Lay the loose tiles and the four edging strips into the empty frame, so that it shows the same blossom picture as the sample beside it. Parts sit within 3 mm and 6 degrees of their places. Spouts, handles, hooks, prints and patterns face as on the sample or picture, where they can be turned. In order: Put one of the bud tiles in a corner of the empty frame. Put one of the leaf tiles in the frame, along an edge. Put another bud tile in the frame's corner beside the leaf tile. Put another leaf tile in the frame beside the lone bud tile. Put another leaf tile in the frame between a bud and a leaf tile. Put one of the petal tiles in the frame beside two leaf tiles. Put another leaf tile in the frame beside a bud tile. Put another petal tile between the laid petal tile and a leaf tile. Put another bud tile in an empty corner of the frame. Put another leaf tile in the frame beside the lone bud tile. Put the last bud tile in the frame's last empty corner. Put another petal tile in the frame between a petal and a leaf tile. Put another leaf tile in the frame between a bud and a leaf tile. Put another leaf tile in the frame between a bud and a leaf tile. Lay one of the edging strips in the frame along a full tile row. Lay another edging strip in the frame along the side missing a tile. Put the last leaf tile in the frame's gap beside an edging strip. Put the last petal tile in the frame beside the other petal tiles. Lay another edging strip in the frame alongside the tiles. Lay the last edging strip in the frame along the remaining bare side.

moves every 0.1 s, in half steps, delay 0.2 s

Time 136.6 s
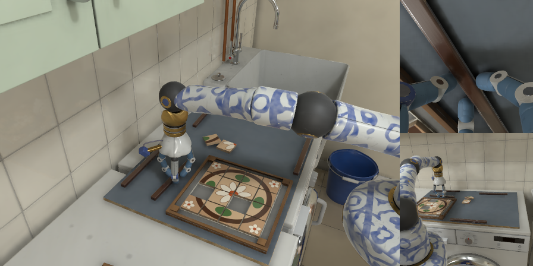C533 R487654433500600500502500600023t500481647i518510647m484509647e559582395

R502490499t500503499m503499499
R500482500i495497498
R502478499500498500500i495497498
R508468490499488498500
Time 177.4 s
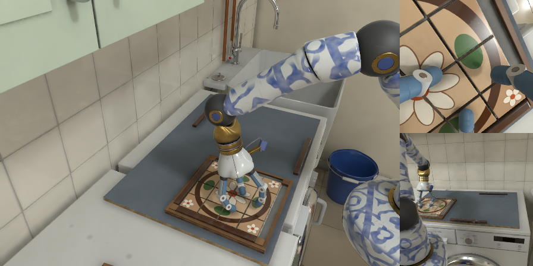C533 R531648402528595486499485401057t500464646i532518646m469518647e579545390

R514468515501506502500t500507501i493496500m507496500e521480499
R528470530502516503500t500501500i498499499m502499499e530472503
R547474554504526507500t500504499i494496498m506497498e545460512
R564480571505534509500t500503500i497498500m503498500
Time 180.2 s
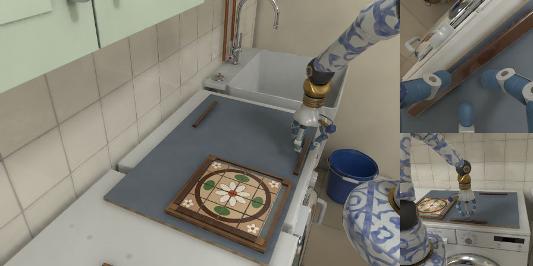C533 R585648459500600500403500523036t500473646i523513647m478513646e601529402

R500524500500502500500t500507500i493496500m506496500
R500514500t500510500i496498500m505497500
Rt500504500i496497500
Rt500499500i496497500m504498500
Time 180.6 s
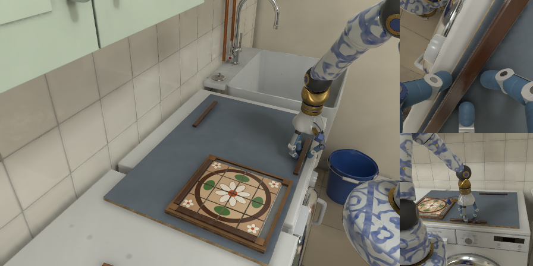C533 R585654459501600500411501546032t500476646i521512647m479512646e596533403

R501502502m500499500
Rt500502499i498499499m501499499
Rt500505499i496498498m502498498
hold
hold
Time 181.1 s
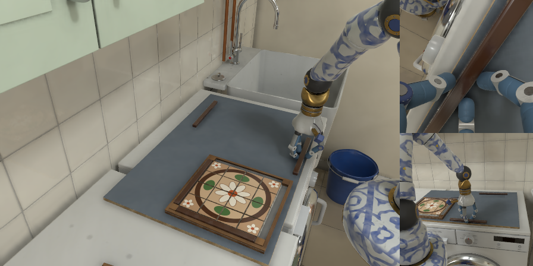C533 R585654459500600500411500546024t500479646i518510647m483510646e596533404

R500496500
R500490500
R500484500m502498499
R499478498
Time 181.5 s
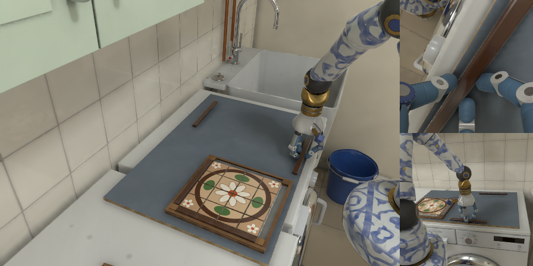C533 R585654459501600500411501546022t500481646i517510646m484510646e596533403

R490468483
R480462463
R465466435502500503500e537478445
R455474415
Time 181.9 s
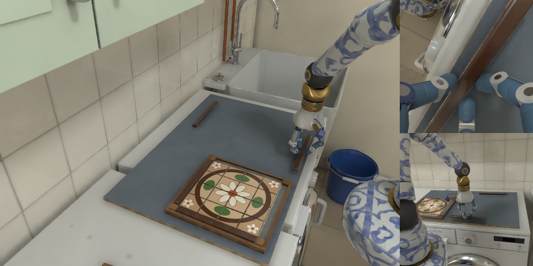C533 R583648457501600500411500545022t500481647i516510646m484510645e599530400

R447486401502500503500
R445496398501500506500i500498500
R443500394501500506500
R445500393501500506500e517500450
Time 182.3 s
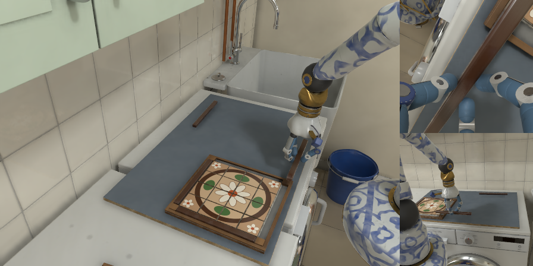C533 R573644439498600503411497545022t500481647i516510646m484510645e607526389

R443500392500500504500e510506447
R445500393500500504500i498498499e508508451
R447504401501500506500e501512452
R453510414e495514456
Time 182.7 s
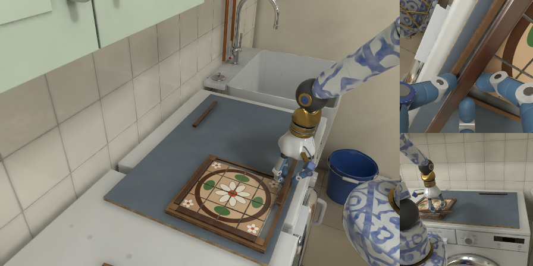C533 R561644416495600505411493546022t500481647i517510646m485510645e611526378

R467516438500500504500e487514468
R479520461e485512479
R490512483e490508492
R497504495e497502499
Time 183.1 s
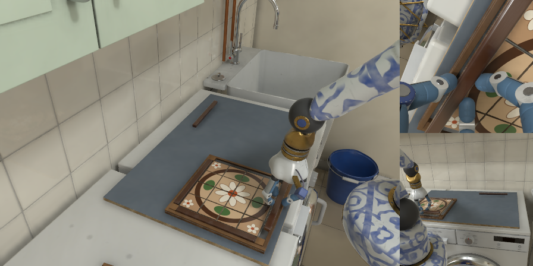C533 R552647400492599506412490546022t500481647i516510646m485510645e610529368

R500500500498500501500e499500503
R500500500498500501500
hold
R500498500498500501500
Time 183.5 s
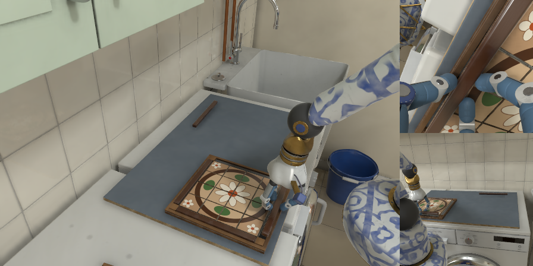C533 R551648399491599506412490546022t500481647i516510646m485510645e609530367

R498502501495500503500
R494508501490500503500
R495508503490500503500
R498506501
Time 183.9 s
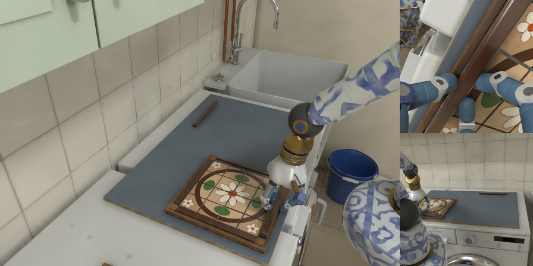C533 R551649399490599503412490546022t500481647i516510646m485510645e608529368

R500504500
hold
R501500502500502500500
R503500505500504500500t500502499i499499499m501498500
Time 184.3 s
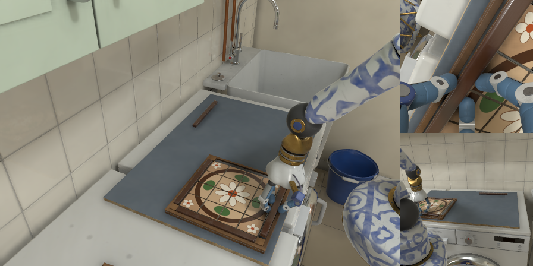C533 R550650399489599500412490546022t500481647i516510646m485510645e607529371

R502500503t500501500m500499500
Rt500499500i501500500m499500500
Rt500499500i502501500m499501500
Rt500498500m498501500
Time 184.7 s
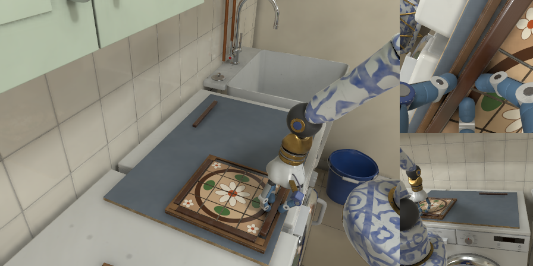C533 R550650399489599500413490548022t500480647i516510646m484510646e607529371

Rt500497500i503502500m497502500
Rt500495500i504502501m496502501
Rm496502501
R500494500
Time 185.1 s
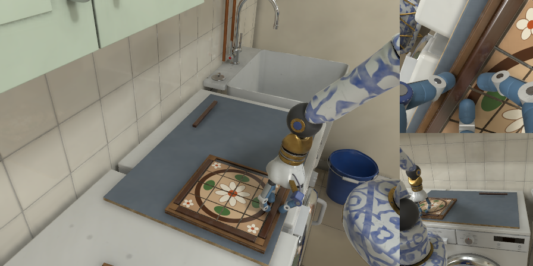C533 R550650399489599500413490548028t500477647i519511646m482511646e607529371

R500486500m497501501
R500478500502478499500m498500500
R498474501504442495500
R497472502505416492500
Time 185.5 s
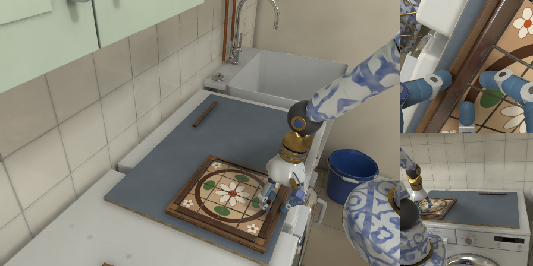C533 R550648399489599500412490546034t500474647i521512647m479513647e608529371

R495472503505400490500e502494522
R497474502505400490500e497498514
R496480500505404490500
R496488500505430492500
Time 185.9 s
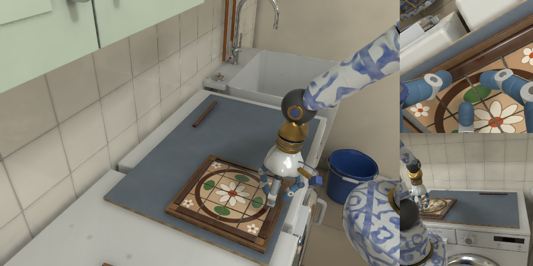C533 R550642400495600498401495485034t500474647i521512647m478512646e610527376

R498496501502468496500
hold
R500500500
Rt500501500
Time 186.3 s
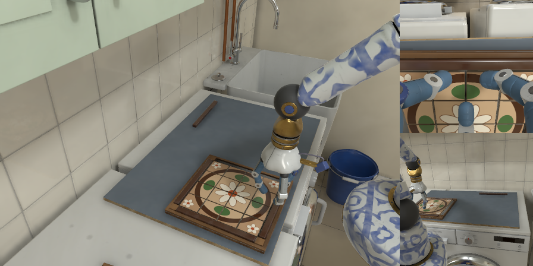C533 R549640400500600500415500447034t500474647i521512647m478512646e609527378

R494500513498506501500
R489500535496516500500
R477500566491530501500
R467500595488544503500
R458500617486552504500
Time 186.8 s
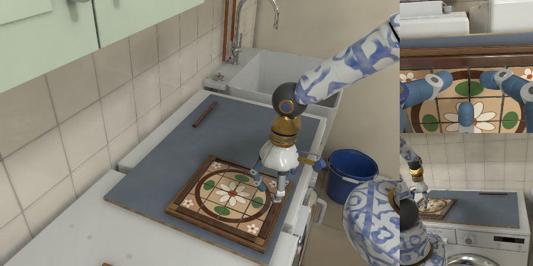C533 R548640403500600498413499451034t500475647i521512647m478512646e607527379

R457500626484556505500e431538549
R455500630484560508500e432542558
R455498630485560509500e440542567
R457498629488560512500e448544572
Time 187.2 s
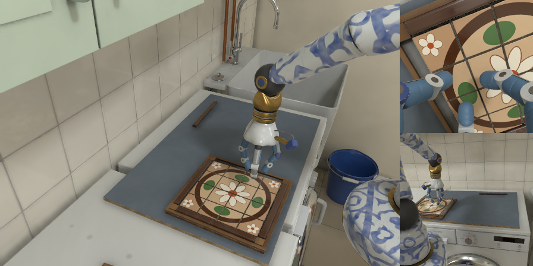C533 R540640426496599488401494486034t500475647i521512647m478512646e594534387

R457500626489558513500e458546573
R457500626490558515500
R456500628490560515500
R456500628492560517500
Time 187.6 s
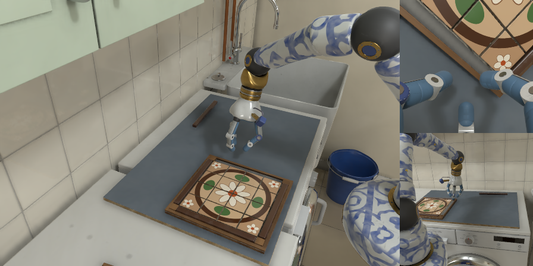C533 R531640453482597483405488530034t500475647i521512647m478512646e582543402

R456500628494560518500
R455500626497560518500
R455498623498560520500e488552557
R454498624501562521500
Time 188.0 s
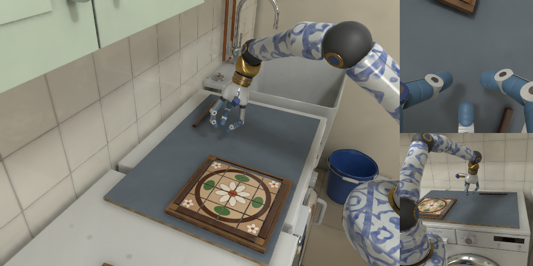C533 R522640481466593488429483568034t500475647i521512647m478512646e577554419

R454500624503562520500
R456506616504558518500
R457514606506552517500
R465524585507542515500
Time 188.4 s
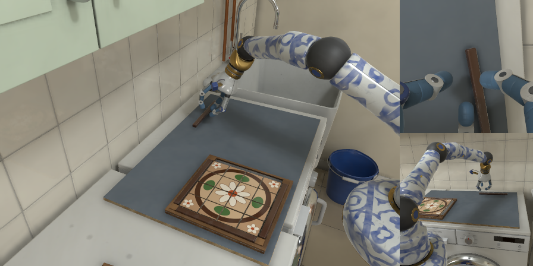C533 R512640508453588506467477592034t500475647i521512647m478512646e575567432

R474536558505530511500
R484530531504518507500
hold
hold
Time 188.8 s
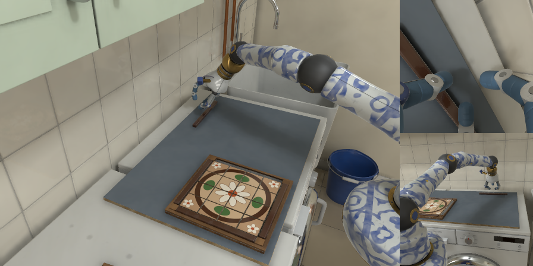C533 R506645527450584522499473596034t500475647i521512647m478512646e575581442

hold
hold
hold
hold
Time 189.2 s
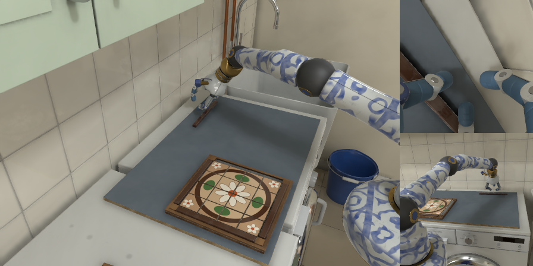C533 R505647529450583525502472596034t500475647i521512647m478512646e575582442

hold
R500498500
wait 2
R500502500
R498510501500498500500
R496520500500496500500
R496522500499496498500
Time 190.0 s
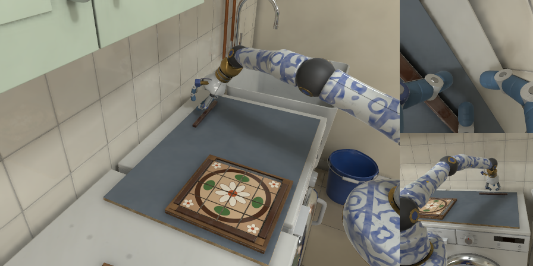C533 R505647528450583525502472596034t500475647i521512647m478512646e575582442

R498516501
R500510500
R502506499
R510502497
